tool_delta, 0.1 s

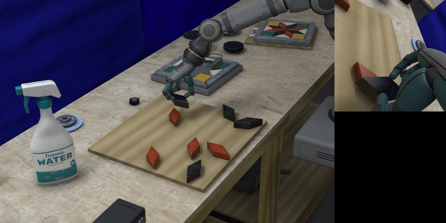R 3 730 1371, 1 100 -1, -96 0 -28, 17, tips 15 18 91, 14 58 92, 5 37 53. Base. Camera 802, -2 49 87, 100 4 0

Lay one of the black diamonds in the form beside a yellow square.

R444475499500500503485t500508497i501491496m500500500 B500500500
